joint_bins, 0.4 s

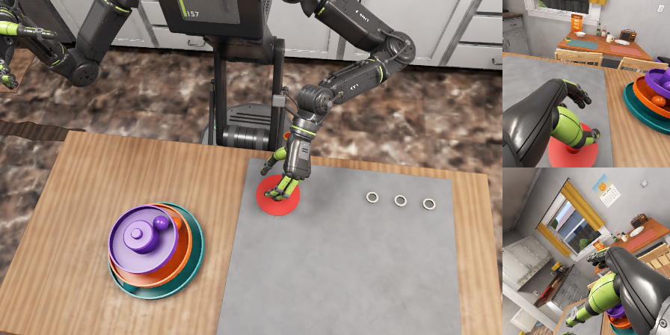R joints 44 31 20 120 -102 77 -107, 454 -229 443, 22 98 -5, 96 -20 18, 96, tips 15 -12 123, 21 106 124, 4 106 125, -13 107 122, -28 104 102. L joints 22 60 -25 124 37 -52 87, 510 226 119, 35 -61 -71, -90 -42 -9, 47, tips 15 -16 124, 24 -77 125, 7 -77 126, -10 -41 66, -21 -39 59. Torso joints 458. Base. Camera 859 327 939, -42 -16 -89, -19 98 -9

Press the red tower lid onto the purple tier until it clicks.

128 128 127 127 128 128 127 255 128 128 128 128 128 128 128 128 128 128 128 128 128 128 128 70 162 152 135 122 175 140 123 128 128 128 128 128 128 128 128 128 128 128 128 128 128 128 128 128 128 128
